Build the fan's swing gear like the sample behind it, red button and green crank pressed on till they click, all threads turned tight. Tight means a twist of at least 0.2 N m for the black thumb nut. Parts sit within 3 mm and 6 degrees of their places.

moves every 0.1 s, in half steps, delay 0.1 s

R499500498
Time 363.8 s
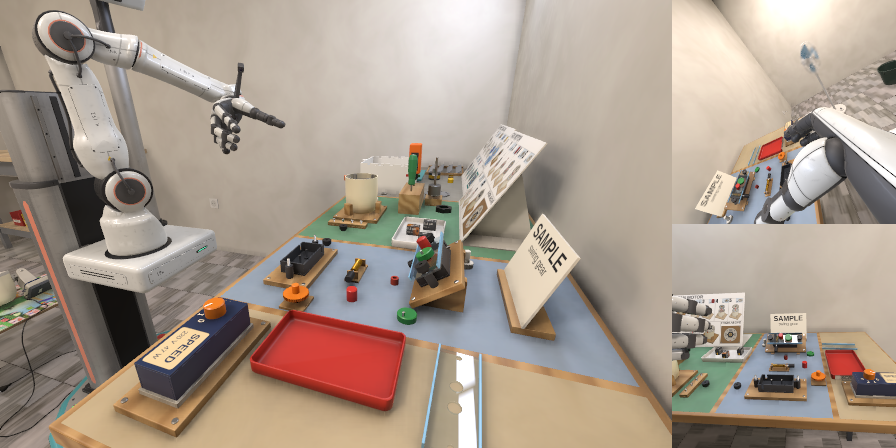C520 R447507463580536451445507416136t521485675i530648677m506649678r482650673l460647646e343456453

Ri499500500m500498500
Ri497500500m500473498r500485502l500497502
Ri494500500m501437479r501441491l502469509
Ri493500499m502422446r502416458l509424494
Rm503443439r503428424l511413455
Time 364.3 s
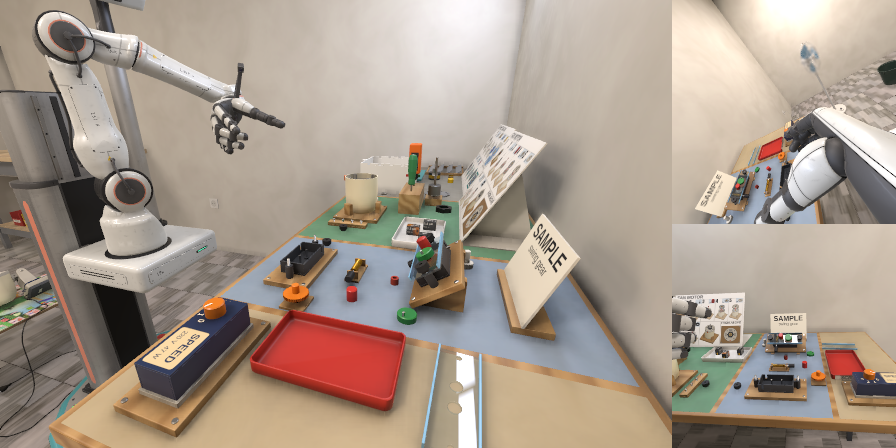C520 R447507463580536451445507416119t521485675i525648677m506602667r483610671l461628653e343456453

Rm502476455r501466433l506444432
Rm501495482r501493464l502483451
Rm500498491r501500491l501500480
Rm500500494r501500497l501502494
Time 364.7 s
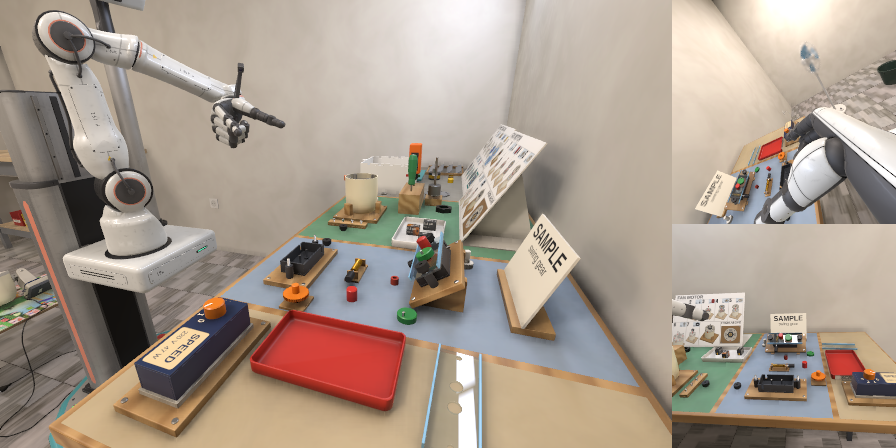C520 R447507463580536451445507417097t521484675i522643678m509562611r485556596l469554591e343456453

R508498485504494507500r501501498
R520498468508484516500l500501496
R533498450513476527500
R541498438517468534500i499501500
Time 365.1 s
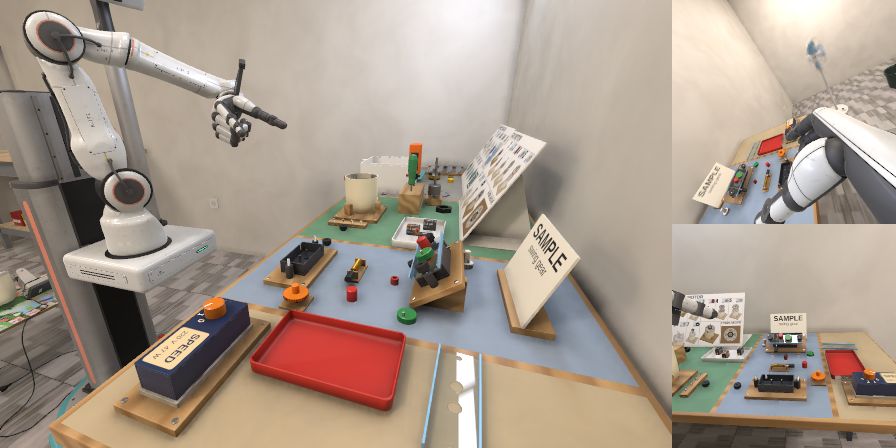C520 R450507459580544459451506413097t521484675i522643678m509562606r486557594l470555585e340457450

R547500432517464539500t500506501i499496500
R547500432513464540500t500511501i500490500
R551502435511464541500t500514501i500488500
R552502434510464542500t500513501i500489500
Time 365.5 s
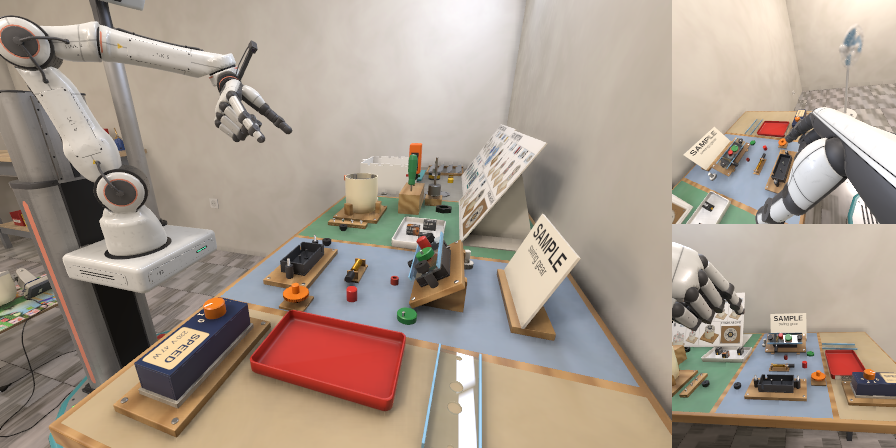C520 R460509446570569485473506404085t522493676i521635678m509562606r486557594l470555585e326460448

R552504434504464540500t500512500i500488500
R553504436502464539500t500512500i500488500
R555506435500464540500t500510500i500489500
R556510437495466540500t500511500i500488500
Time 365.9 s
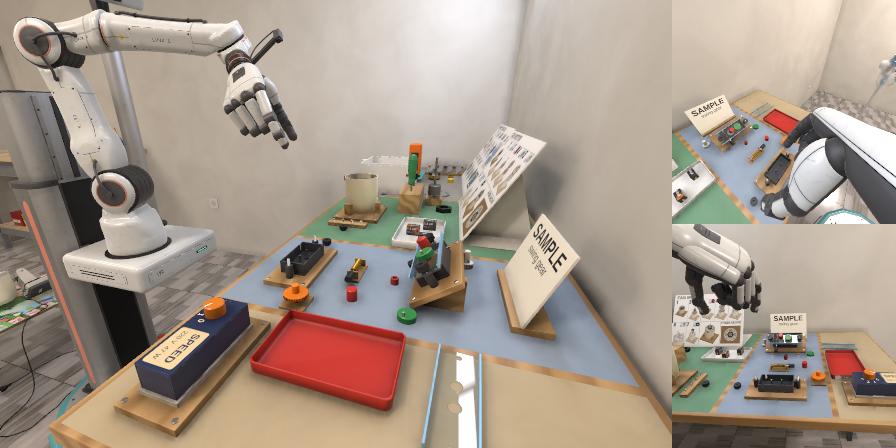C520 R470511434547588504499506400062t522508677i521620678m509562606r486557594l470555585e331458458

R557512439493466539500t500510500i500488500
R557512439491466540500t500510500i500488500
R558514440488466539500t500510500i500488500
R559516442485466538500t500510500i500495500
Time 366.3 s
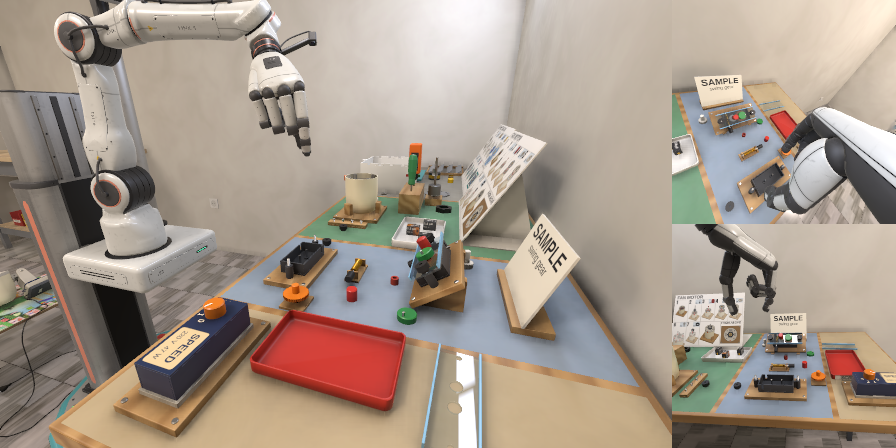C520 R481514421515599508523504403043t522520677i522606678m509562606r486557594l470555585e353456460

R557516443485466537500t500510500i500495500
R555514444482466536500t500499500
R554516447478464533500t501511498i502483497m500500497r500500498l501501498
R555518448476464532500t500502500i500498500m500500499r499500500l501500500
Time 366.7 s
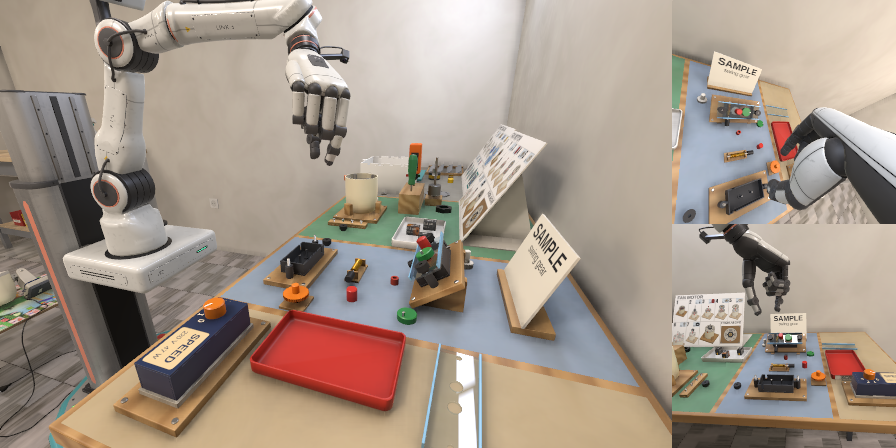C520 R492518408485599496546504411032t522528677i522600678m509562606r486557594l470555585e377460455

R552516448473466531500t500505500m500500501r500500501
R550518448472466529500m500500502l500500501
R551518450469466528500i499503500
R551518450467466528500
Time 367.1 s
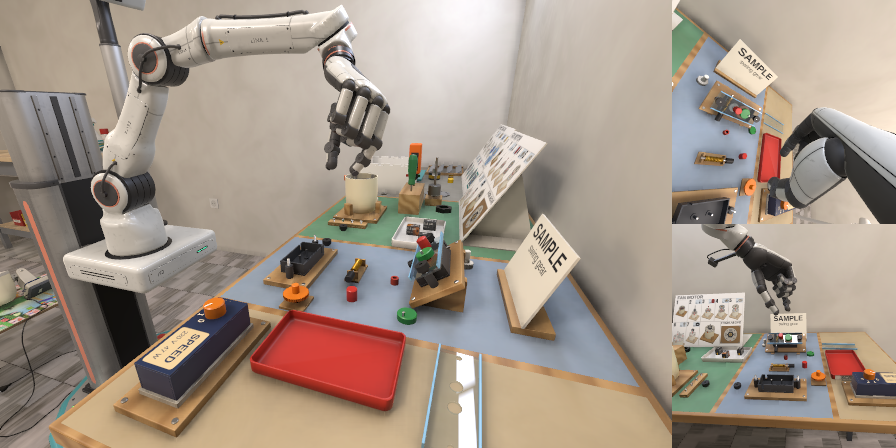C520 R502521395465589472567503426026t522533677i522598678m509562606r486557594l470555585e395468452

R550520451466464526500
R543520452466466521500
R536516460469470515500
R526510472478478511500
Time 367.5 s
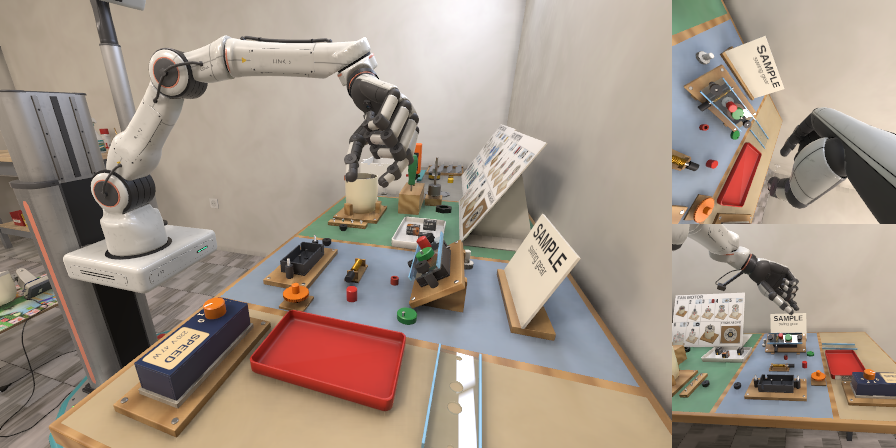C520 R512525383460571442583501444026t522533677i522599678m509562606r486557594l470555585e406476451

R514506484487486504500
R505502493
R499498498497498499500
hold
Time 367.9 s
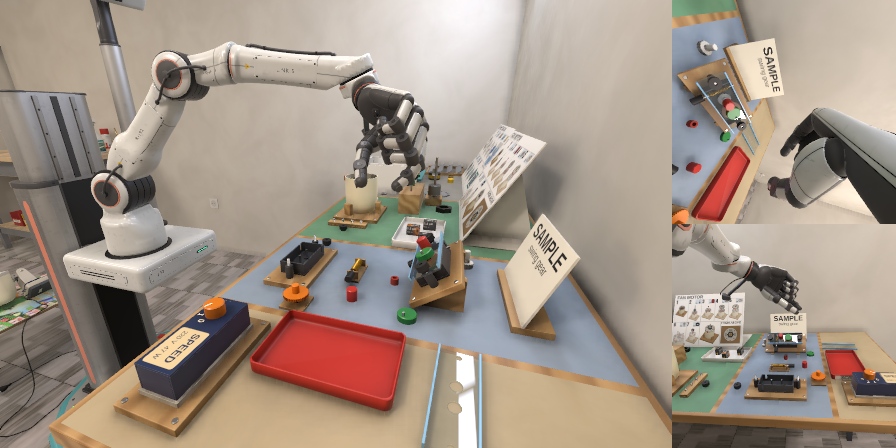C520 R516526379462564434587500451026t522533677i522599678m509562606r486557594l470555585e407477451

hold
B502503500
B507512500
B513524500
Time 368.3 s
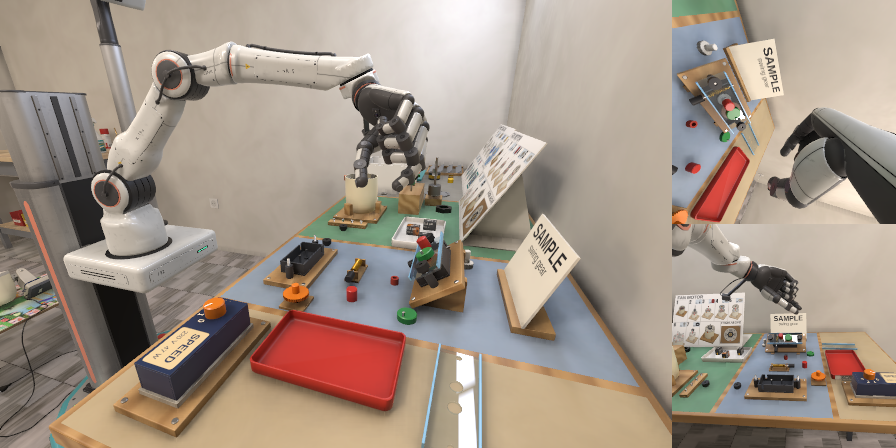C520 R516526380462564433587500451026t522533677i522599678m509562606r486557594l470555585e407477452

B519535499
R500498504 B524543499
B528550500
B529553500
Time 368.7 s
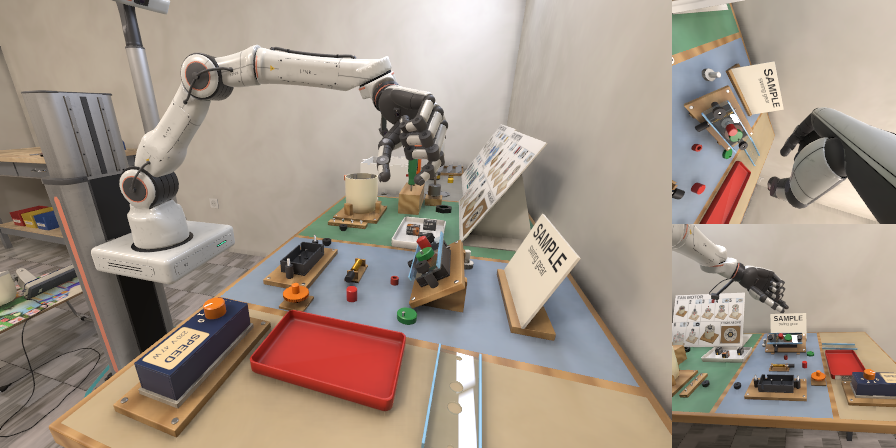C520 R530526392462564433587500451026t522533677i522599678m509562606r486557594l470555585e419477462

B530554499
B529552499
B527549500
B523541500
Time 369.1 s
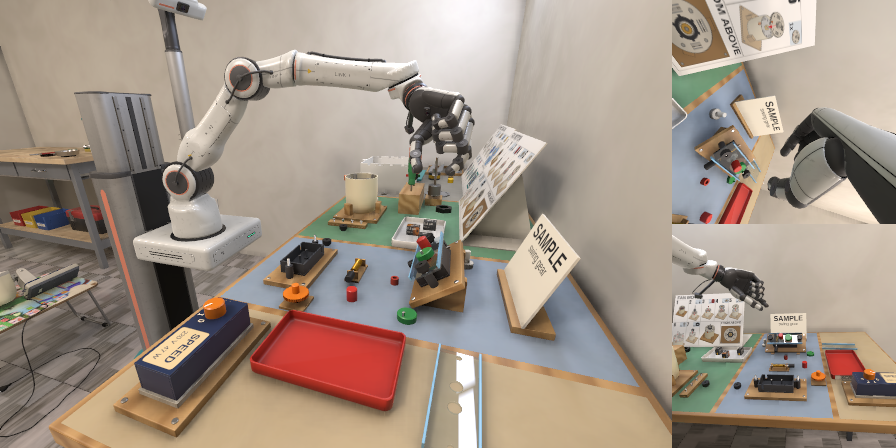C520 R550526409462564433587500451026t522533677i522599678m509562606r486557594l470555585e439477480

B518532500
B512521500
B505510500
hold
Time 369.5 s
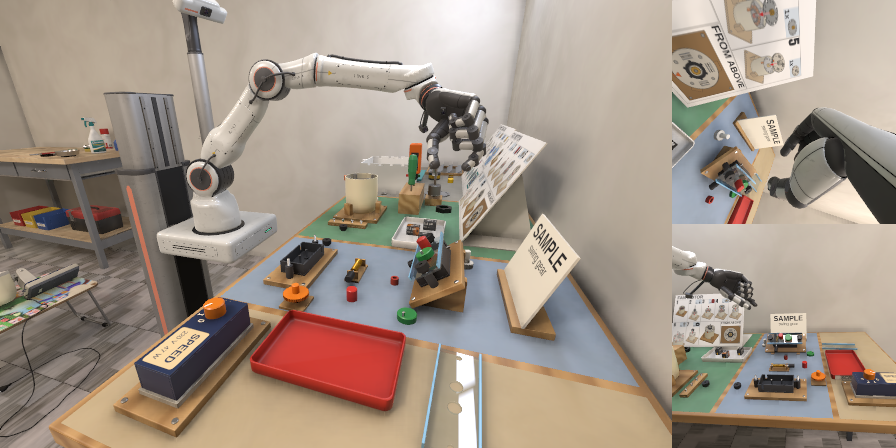C520 R561526419462564433587500451026t522533677i522599678m509562606r486557594l470555585e452477491

hold
hold
hold
hold
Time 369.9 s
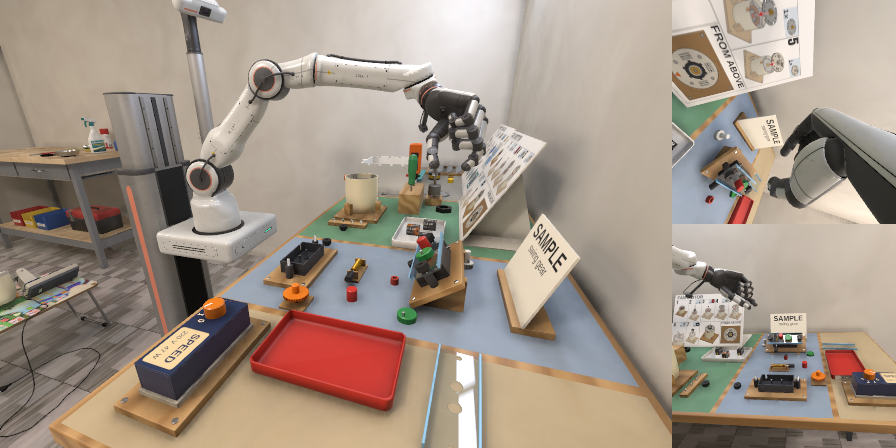C520 R560526418462564433587500451026t522533677i522599678m509562606r486557594l470555585e452477491

hold
R505516496
R511536490
R520562486
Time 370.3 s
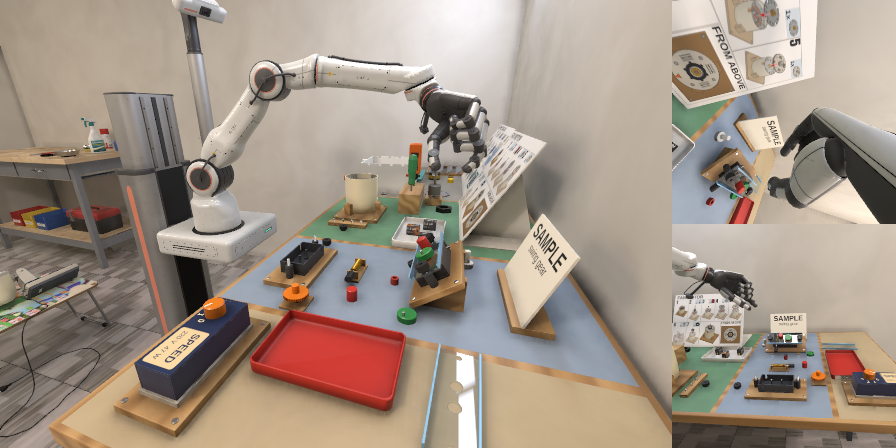C520 R561528418462564433587500451026t522533677i522599678m509562606r486557594l470555585e453477491

R527578482
R531586481
R530584479
R526576480
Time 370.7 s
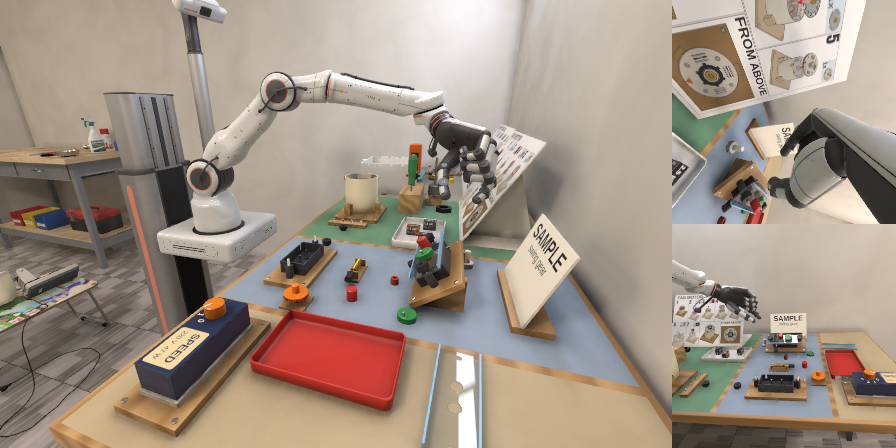C520 R568545414461564434587501450026t522533677i522599678m509562606r486557594l470555585e460485489

R522564482501498497500
R516544488
R508526494
R504512498
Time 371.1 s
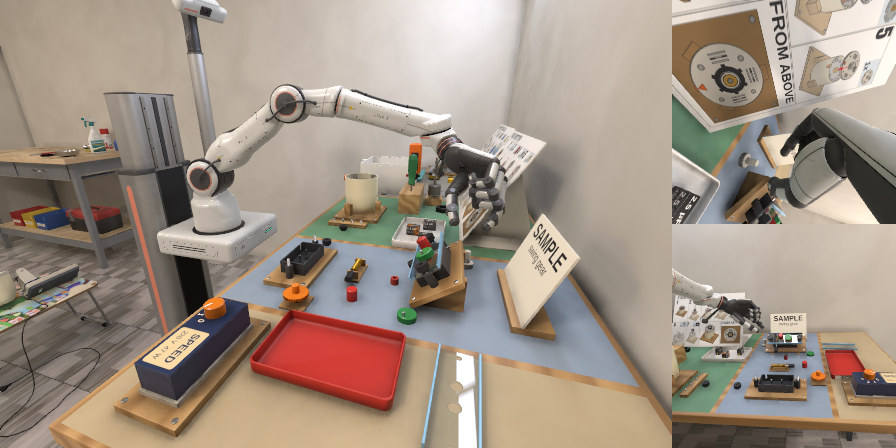C520 R572558411462564434587501451026t522533677i522599678m509562606r486557594l470555585e466493487

R501506497499500498500
hold
hold
hold
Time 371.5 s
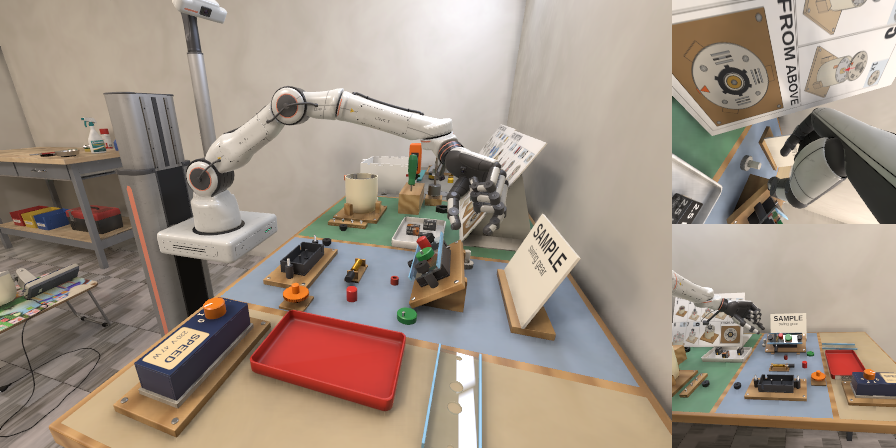C520 R573559411462564433587500451026t522533677i522599678m509562606r486557594l470555585e467494486

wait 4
R496496500
hold
hold
hold
